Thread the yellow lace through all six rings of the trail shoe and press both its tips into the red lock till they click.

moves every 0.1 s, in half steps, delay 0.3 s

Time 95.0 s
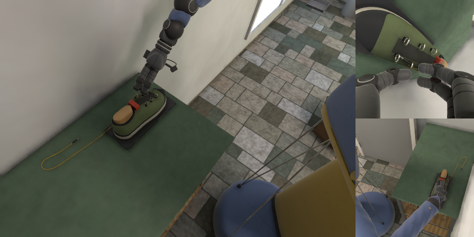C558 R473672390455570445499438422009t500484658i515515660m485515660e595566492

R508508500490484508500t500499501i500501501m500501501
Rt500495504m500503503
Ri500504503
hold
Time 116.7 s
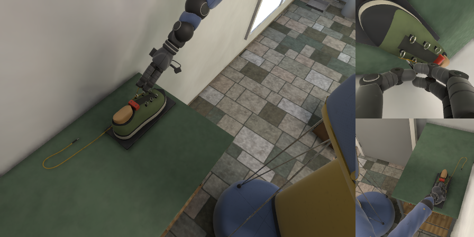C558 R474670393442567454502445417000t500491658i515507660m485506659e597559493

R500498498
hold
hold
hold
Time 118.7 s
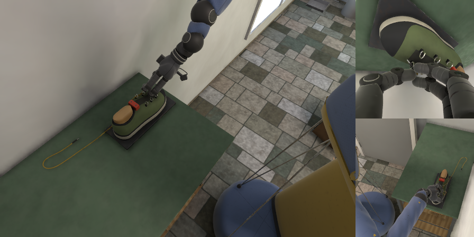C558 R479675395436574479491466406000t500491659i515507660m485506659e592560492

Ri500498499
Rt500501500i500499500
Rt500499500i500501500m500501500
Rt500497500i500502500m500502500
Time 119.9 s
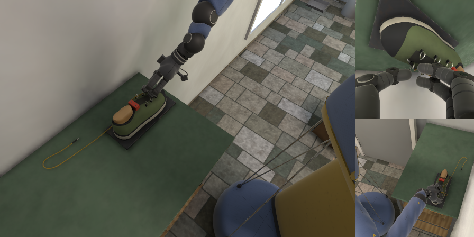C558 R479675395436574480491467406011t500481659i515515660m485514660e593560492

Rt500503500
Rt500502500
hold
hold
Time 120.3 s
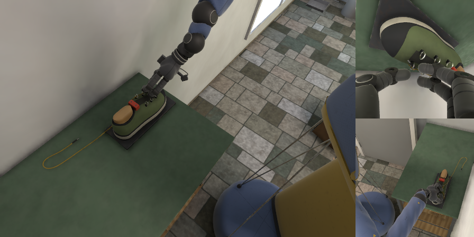C558 R479675395436574479491467406012t500481659i515516660m485516660e593560492

hold
hold
hold
hold
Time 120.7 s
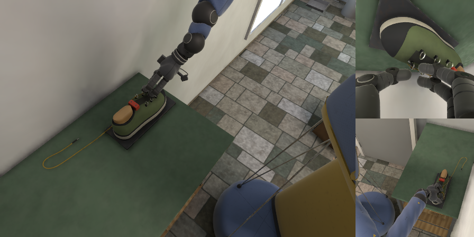C558 R479675395436574479491467406011t500482659i515516660m485516660e593560492

hold
hold
hold
hold
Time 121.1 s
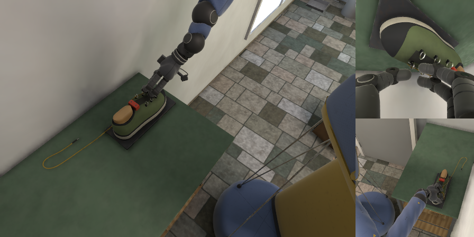C558 R479675395436574479491467406011t500482659i515516660m485516660e593560492

hold
hold
hold
hold
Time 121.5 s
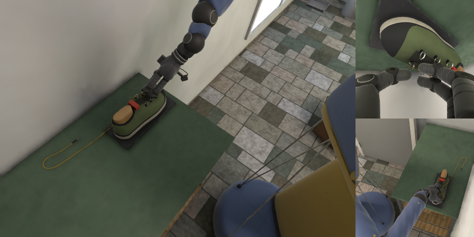C558 R479675395436574479491467406011t500482659i515516660m485516660e593560492

hold
hold
hold
hold
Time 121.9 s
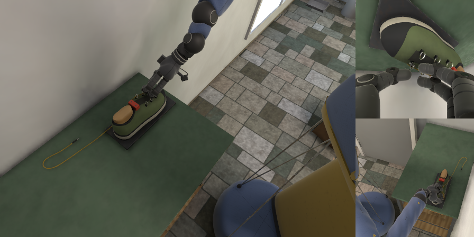C558 R479675395436574479491467406011t500482659i515516660m485516660e593560492

R504490500496506496500t500502500i500498500m500499500
R506484502488512492500t500502499i500498499m500498499
R504482502479522483500t500505497i500496498m500496498
R502484500471532475500t500501500i500499500m500499500
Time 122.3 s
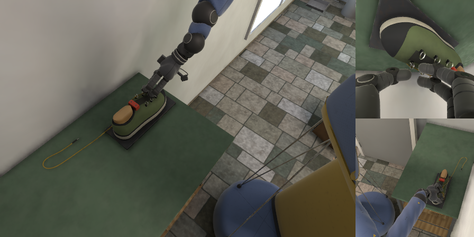C558 R479675395437575480490466406011t500482659i515516660m485516660e593560492

R498490498465542467500
R496494498461548461500i500501501
R498496498459550459500e474486493
R498494500459550459500
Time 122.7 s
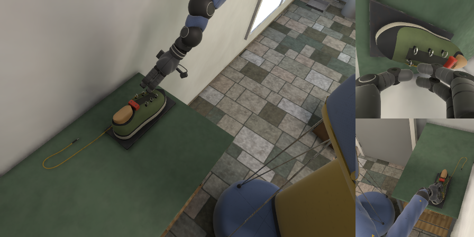C558 R480672396443579477467453418006t500485657i515514659m485513659e593558492

R498494500459550459500
R498496500461552459500
R498496498467554457500
R496498496473554453500
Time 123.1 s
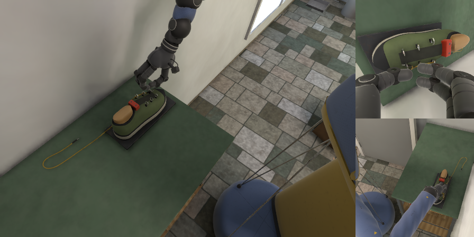C558 R479672396458586470427449455007t500484659i515514660m485514660e588556491

R496500494478554451500e451498480
R496502496482554449500
R496502498482554449500
R498504498482554451500
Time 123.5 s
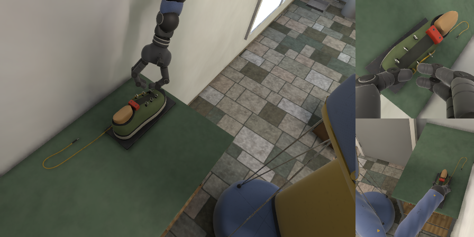C558 R479672395473589463404472502007t500484659i515514660m485514660e583556489

R498506498483550457500
R496508496485544462500e470510485
R496514494491530472500
R496514494497518482500
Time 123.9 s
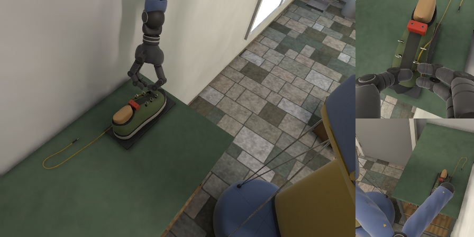C558 R478674395490590458410510543007t500484659i515514660m485514660e574557485

R502508494498510490500
hold
R502496500
hold
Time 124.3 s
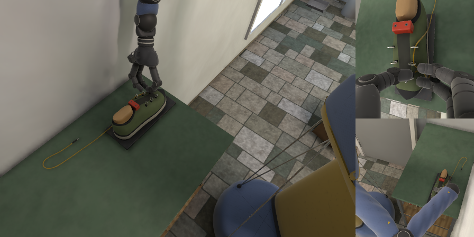C558 R477677394498588453425530559007t500484659i515514660m485514660e569559483

hold
hold
R500500494498502508500
R498504492494504514500
R500506494492504514500
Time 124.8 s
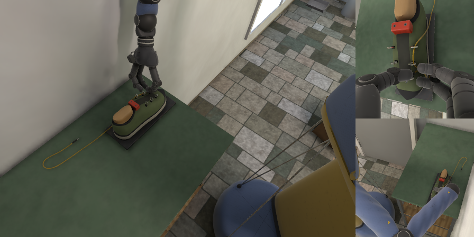C558 R478677394498588453425530559007t500484659i515514660m485514660e569559482

R500506494492502514500
R498504494
R498504494498502504500
hold
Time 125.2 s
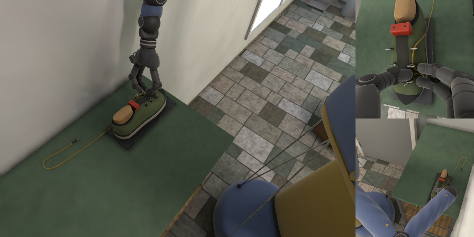C558 R477678393491586450424527560007t500484659i515514660m485514660e573561484

Rm500501501
Rt500504500i500496500m500497501
Rt500505500i500495500m500496501
Rt500505500i500495500
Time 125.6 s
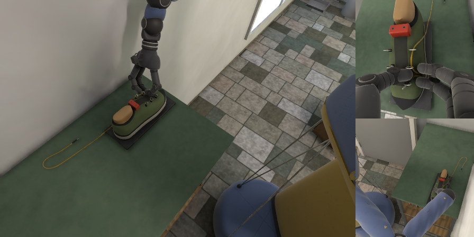C558 R476679393487585448424525560007t500484659i515514660m485513659e575562485

Rt500504500i500495500m500495500
Rt500504500i500495500m500495500
Rt500504500i500495500
Rt500504500i500495500m500495500
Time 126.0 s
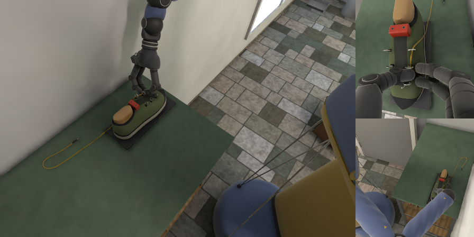C558 R476679393487585448424525560000t500489659i515510660m485512660e575562485

Rt500504500m500494500
hold
Ri500499499m500494499
Rm500494499
